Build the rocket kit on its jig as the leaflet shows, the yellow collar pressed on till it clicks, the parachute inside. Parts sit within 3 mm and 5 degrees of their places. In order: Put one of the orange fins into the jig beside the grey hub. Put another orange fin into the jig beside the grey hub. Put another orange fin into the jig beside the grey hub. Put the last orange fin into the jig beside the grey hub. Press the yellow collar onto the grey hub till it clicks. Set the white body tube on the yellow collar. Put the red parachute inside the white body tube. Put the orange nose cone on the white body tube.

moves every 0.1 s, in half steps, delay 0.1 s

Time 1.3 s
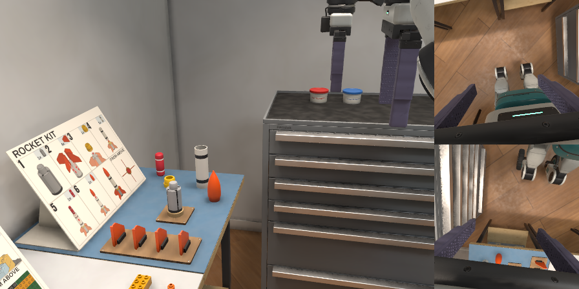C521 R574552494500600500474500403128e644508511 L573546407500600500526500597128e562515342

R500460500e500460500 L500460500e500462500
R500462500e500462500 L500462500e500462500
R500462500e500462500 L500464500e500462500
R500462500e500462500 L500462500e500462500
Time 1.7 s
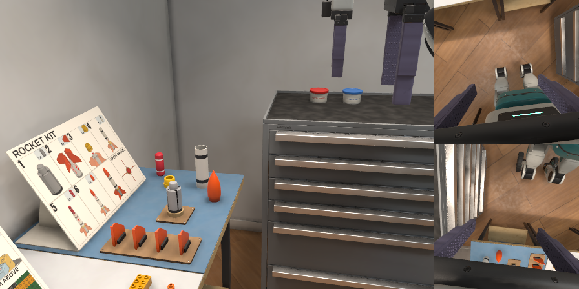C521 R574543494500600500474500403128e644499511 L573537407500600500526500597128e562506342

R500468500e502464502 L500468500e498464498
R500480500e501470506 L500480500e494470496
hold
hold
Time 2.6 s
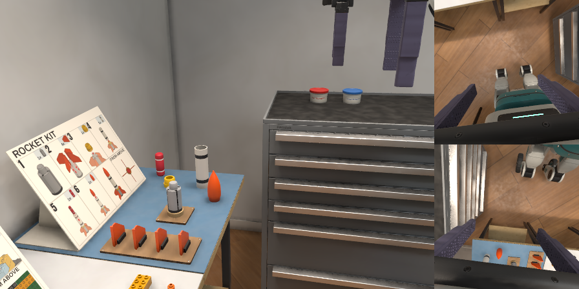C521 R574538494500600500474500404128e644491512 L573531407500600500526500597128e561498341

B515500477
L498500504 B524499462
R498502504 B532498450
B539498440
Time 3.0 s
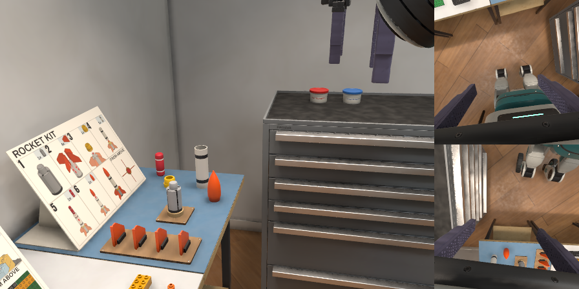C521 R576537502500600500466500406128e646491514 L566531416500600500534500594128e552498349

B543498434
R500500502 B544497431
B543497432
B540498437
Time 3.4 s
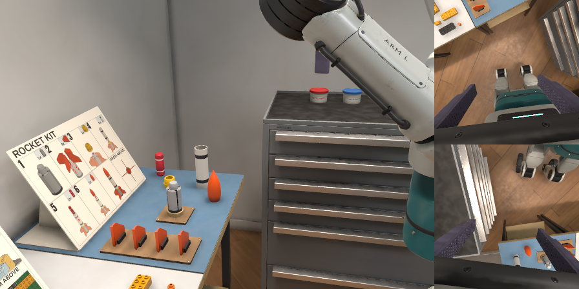C521 R580537522500600500447500415128e652491519 L553531439500600500553500585128e527498376

B535498445
B528498455
R500498498 B519499468
B510500484
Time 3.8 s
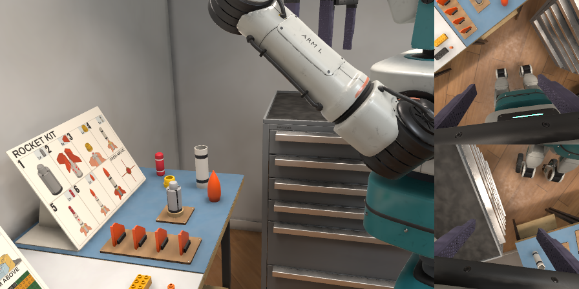C521 R587538537500600500434500425128e658492522 L547531460500600500566500575128e510498403

R498498496 L500498494 B504500499
B504500512
B508500523
B514501534
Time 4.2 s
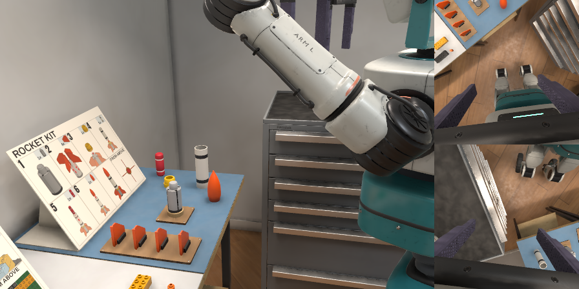C521 R585537538499600500435500424128e656491524 L546531460500600500565500576128e507498407

R496502500 B518501544
B522501553
B525501561
B528502567
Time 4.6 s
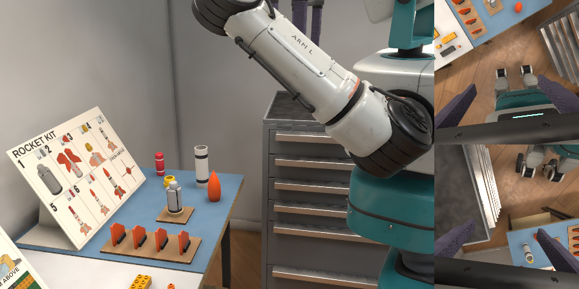C521 R560537537500600500446500416128e636491533 L533531455500600500553500584128e504498398

B529502572
L498500498 B530502575
B530502575
L500500498 B530502574
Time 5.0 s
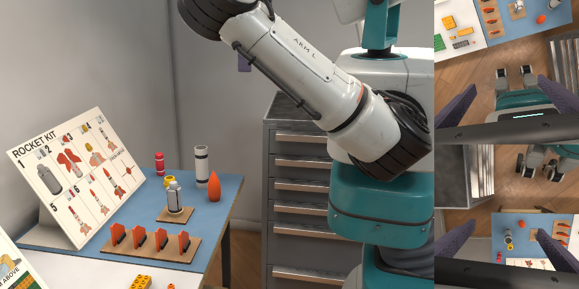C521 R524538531500600500467500406128e600491543 L516531444500600500533500594128e501498382

R498500500 B528502571
B526502566
B524501560
B521501552
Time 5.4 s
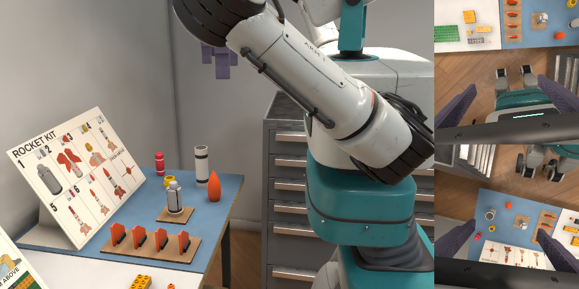C521 R492538517500600500488500401128e562491545 L503531431500600500512500599128e501499366

R502500502 B517501543
B513501532
R504498500 L502500502 B508500521
B503500509
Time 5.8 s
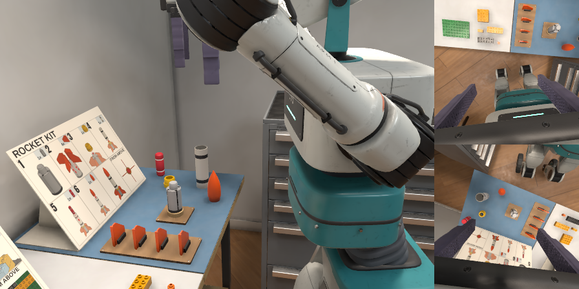C521 R475538506500600500500500400128e539491542 L497531422500600500500500600128e503499356

R504500504
hold
R500500500
hold
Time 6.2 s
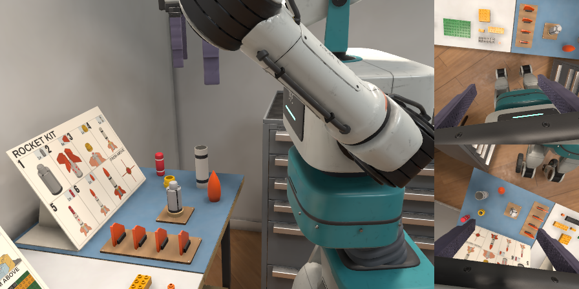C521 R475537505500600500501500400128e537491542 L497531421500600500499500600128e504499355

hold
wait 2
R500500502500502500500
R503500508500506500500
R506498521500510502500
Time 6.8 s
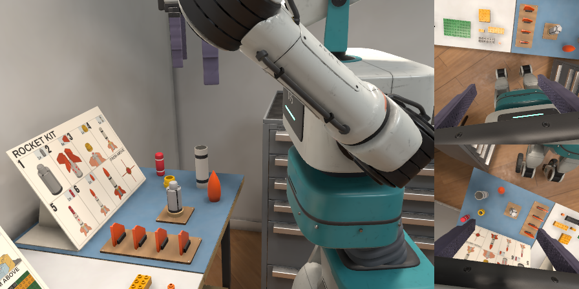C521 R475537505500600500500500400128e537491542 L497531421500600500499500600128e504498355

R509498533498518502500
R513500541498524504500
R516502549496530504500e536512525
R521504556494536501500e542516528
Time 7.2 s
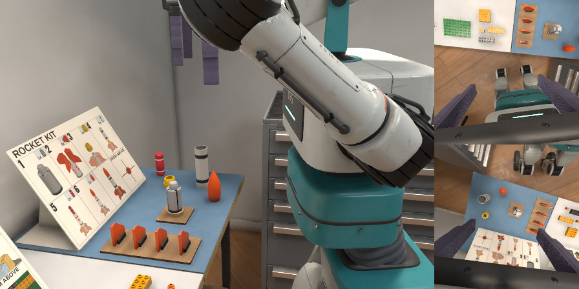C521 R477537512498600499487498401128e541493546 L497531421500600500499500600128e504498355

R525508560494540501500e543524534
R529514565492542501500e545534538
R533522563490544499500e547542540
R533532559488548499500e545550540
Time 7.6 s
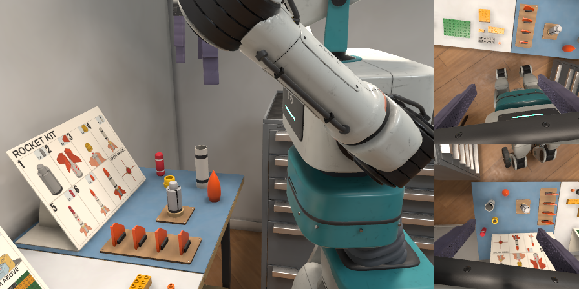C521 R482539525495600494458492409128e551499554 L497531421500600500499500600128e504499355

R532540551484548497500e543558540
R531548541483546493500e535564539
R528556528481544490500e527574538
R523562516481542488500e517578534
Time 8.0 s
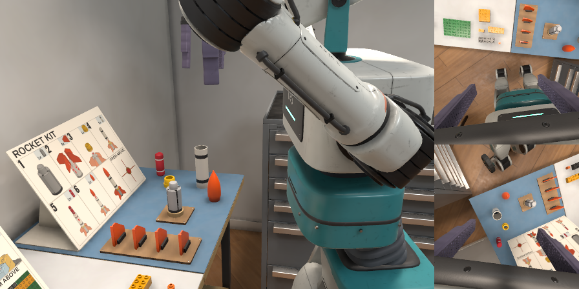C521 R490548537493598483428484432128e561513563 L497531421500600500499500600128e504499355

R516566501481538486500
R505570486483534485500e492586525
R496572472483528485500e476588520
R490572457485522483500e463582513
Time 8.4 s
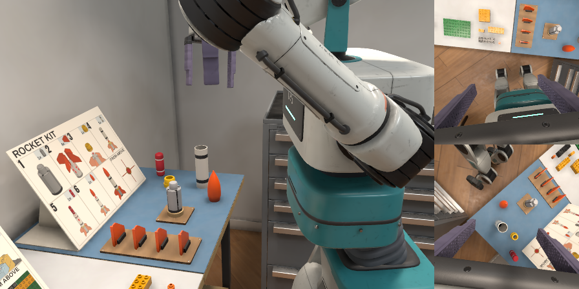C521 R493563537495595470410483460128e562532570 L497531421500600500499500600128e504498355

R481572444492516481500e447580506
R473570434496512482500e430576498 Le500500500
R470562425499508486500e423564490
R467554417505502488500e411554481
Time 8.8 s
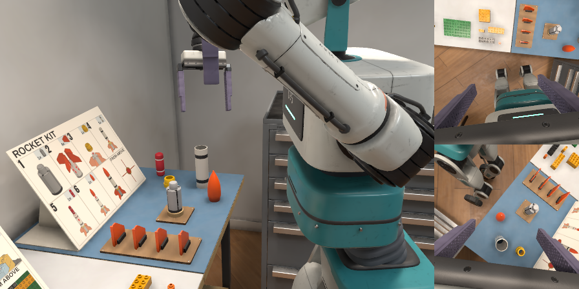C521 R489579525504593463404493474128e551549572 L497531421500600500499500600128e504498355

R469546417509500491500e412534475
R471536419512498495500e418520471
R476530424516496499500e419510465
R480524428518496503500e429500466
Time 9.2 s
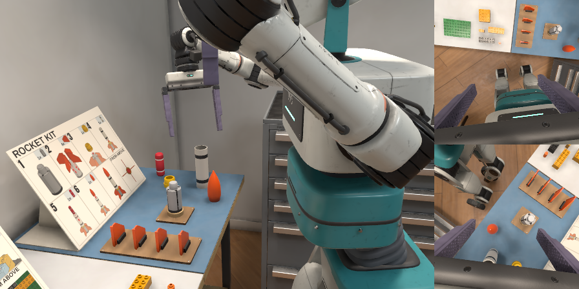C521 R482589507511595469404502474128e531558566 L497531421500600500499500600128e504499355

R481518434518496505500e431492462
R485512443518496505500e439488463
R488508453517496507500e447482463
R489506459517496509500e456478470
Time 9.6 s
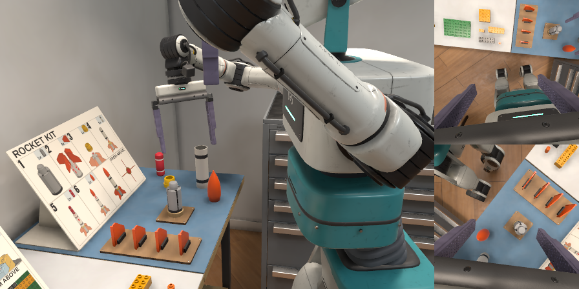C521 R478594492509598484404504471128e514557557 L497531421500600500499500600128e504498355

R491506467515498509500e462480471
R492502473511498507500e472484478
R496502480509498507500e479482482
R497502488507498507500
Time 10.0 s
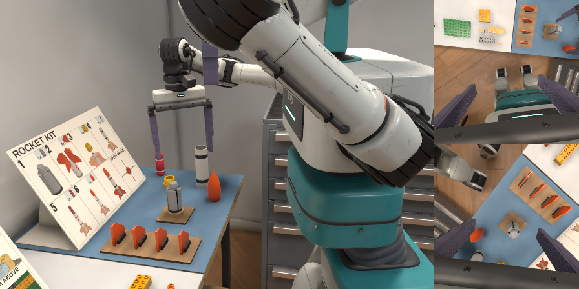C521 R476595485503600496405502469128e505553550 L497531421500600500499500600128e504499355

R497500494
hold
hold
hold
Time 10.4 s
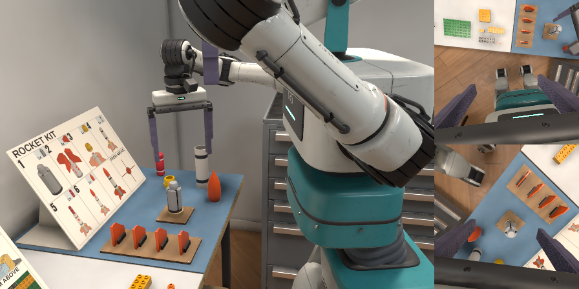C521 R475595483500600500405500469128e503551548 L497531421500600500499500600128e504498355

R501514482500508500460e493494493 L500500480e512496481
R501532464500516500460e483492483 L499500458e526490456
R501550444500526500460e472506470 L502500432e543486435
R500566430500532500460e464522455 L501500416e557488420
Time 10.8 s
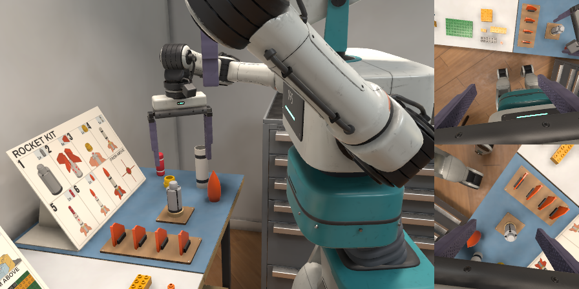C521 R475599479500600500403500475113e502550547 L497531417500600500499500600128e506497350

R500574424500536500460 L502498408e565492421
R500572422500536500460 L501498412e566496431
R502572424498536502460 L502500432e544504451
R502568428498534502460 L502500456e521508470
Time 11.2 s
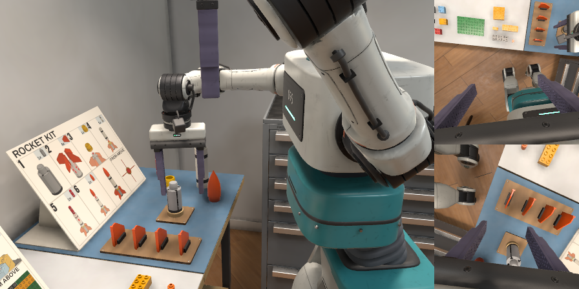C521 R475614463501600501400501501071e493557534 L497531397500600501499499600128e520496333

R501554444498526500472 L500500480
R499536462498518500500 L499500494
R499516484500510502500
R500504496
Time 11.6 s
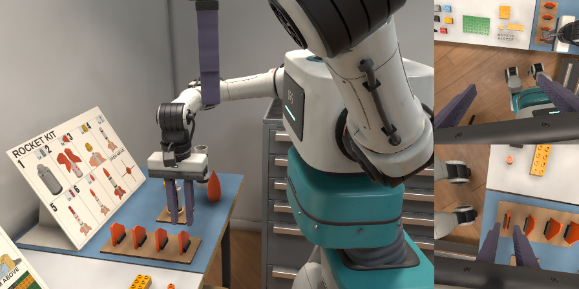C521 R475626450501600500402501522021e489563524 L497531391500600500499500600128e523497329

hold
R500500500
hold
hold
R500516502
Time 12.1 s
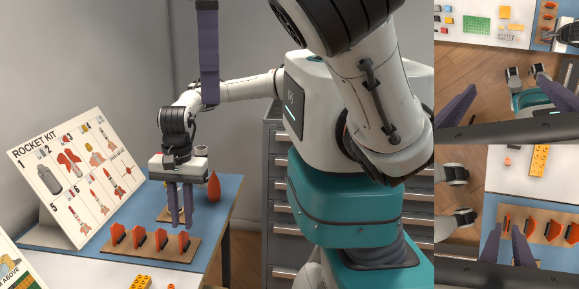C521 R475627449500600500403500523021e489564523 L497531391500600500499500600128e523497329

R500534502
R498544502
R498548500
R500540500498500500500
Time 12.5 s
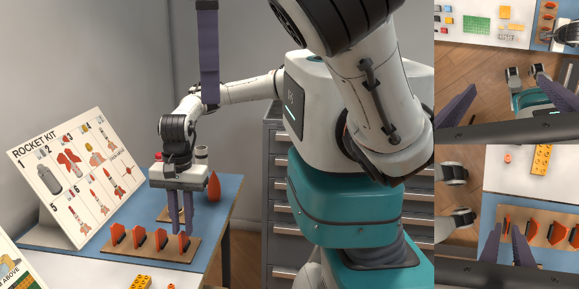C521 R475633450500600500403500523021e489567523 L497531391500600500499500600128e523497329

R502528500
hold
R500502500
R500500500500500500478
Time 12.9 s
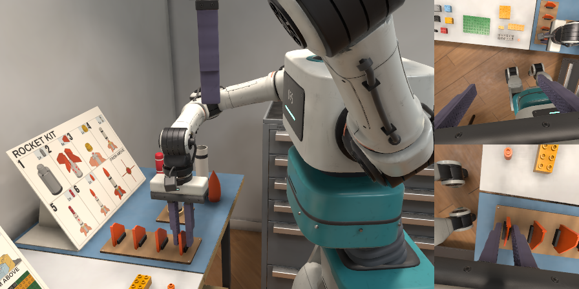C521 R475639450500600500403500523021e490570524 L497531391500600500499500600128e523497329

hold
hold
hold
hold
hold
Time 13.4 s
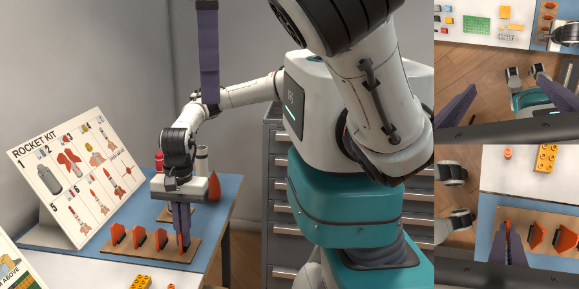C521 R475640450500600500403500523002e490570524 L497531391500600500499500600128e523497329

hold
hold
R500482500
R500460500500496500500
R500434500500486500500
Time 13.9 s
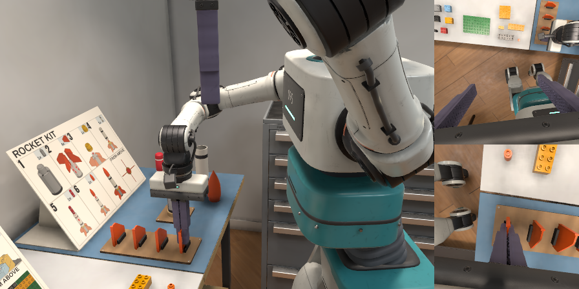C521 R475637450500600499403500523002e490569524 L497531391500600500499500600128e523497329

R500416500500478500500
R497410508502474500500
R495416518502472498500
R486436543500470498500
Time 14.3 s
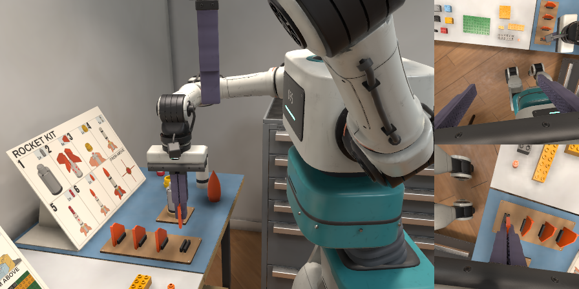C521 R475618451500600500400500505002e488560524 L497531391500600500499500600128e523497329

R480460569500470498500
R477482584500470500500
R474494592500472500500
R474498594502474500500
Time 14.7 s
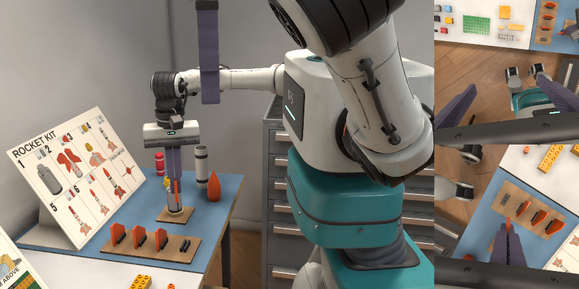C521 R470611466500600499402500482002e493555535 L497531391500600500499500600128e523497329

R474500594502474500500
R474500594502472500500
R474498592500474500500
R477498582500476500500
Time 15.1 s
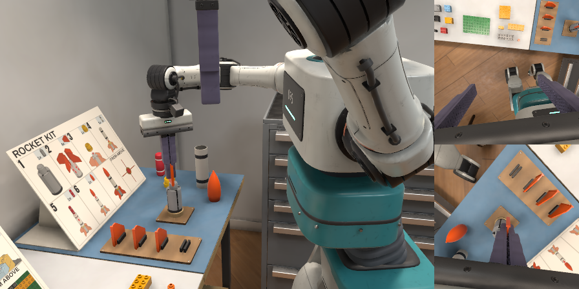C521 R465610487500600499407500462002e504554549 L497531391500600500499500600128e523497329

R480500571502478500500
R486510549502484500500
R492516525502488500500
R497512510
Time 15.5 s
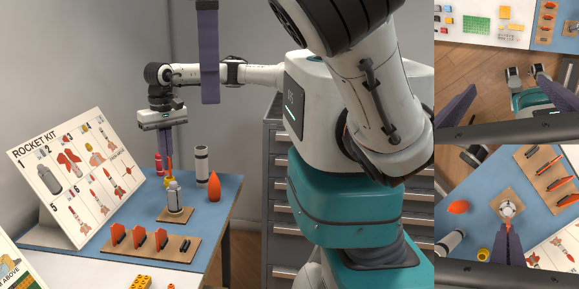C521 R461612501501600499414500449002e511554555 L497531391500600500499500600128e523497329

hold
hold
hold
R500514500
R500526500
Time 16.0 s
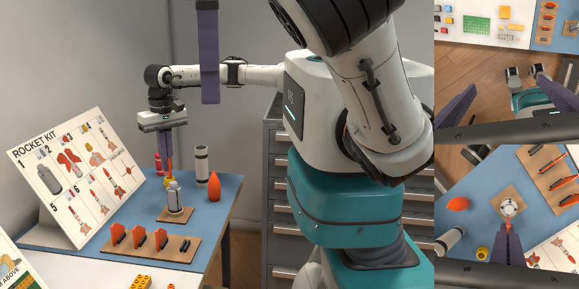C521 R461613502500600500415500448002e512554556 L497531391500600500499500600128e523497329

R500526500
R500520500
R500514500
R500508500
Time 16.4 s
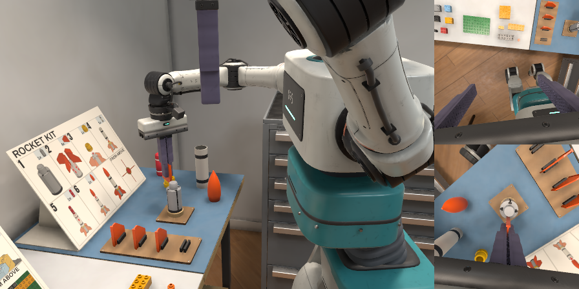C521 R461618502501600500415500448002e512556556 L497531391500600500499500600128e523497329

R500506500
R500506500
R500504500
hold
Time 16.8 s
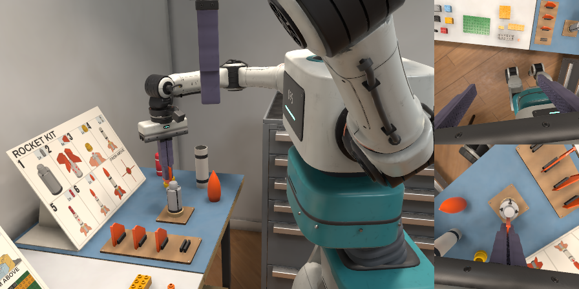C521 R461619502500600500415500448002e512557556 L497531391500600500499500600128e523497329

hold
R500514500
R500530500
R500538500
